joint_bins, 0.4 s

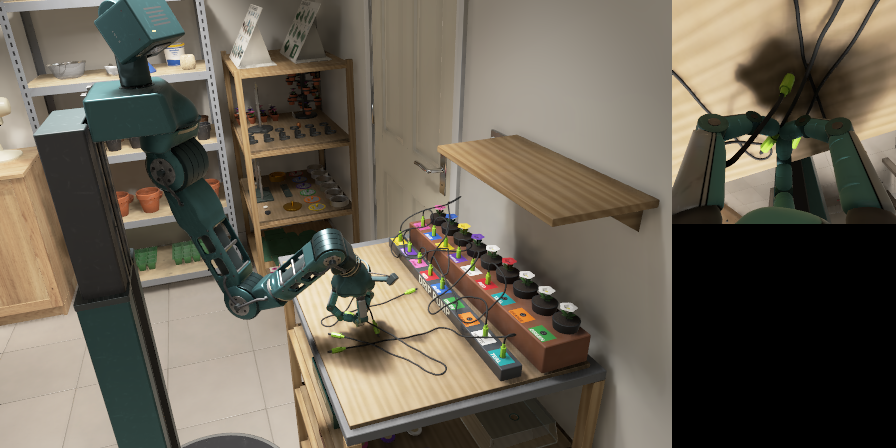R joints 36 16 117 41 -112 131, 418 -165 46, 2 -1 -100, -81 -58 -1, 3, tips 0 -15 136, 3 2 136, -10 6 134. Torso joints 654. Base. Camera 115 -1185 808, 23 87 -43, 96 -28 -5

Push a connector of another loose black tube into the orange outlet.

128 128 128 128 128 128 0 128 128 128 128 128 128 128 128 128 128 128 128 128
